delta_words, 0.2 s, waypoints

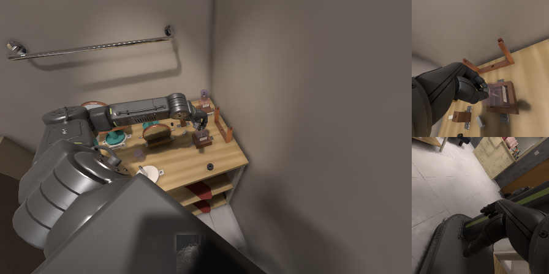R 164 810 -260, -12 99 5, -82 -7 -56, 81, tips 13 -10 103, 18 89 104, 3 90 105, -11 90 102, -24 88 86. L -22 497 452, -1 100 1, -65 0 -76, 6, tips 13 -29 105, 20 -48 106, 5 -47 105, -8 -36 49, -18 -34 44. Base. Head 35 51. Camera 1362, 0 78 62, 100 0 0

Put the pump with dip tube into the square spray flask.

R right 0 tipaway 0 L up 1 away 1 open 2t500500500i500498500m500498500l500500500 B500500499 E499500
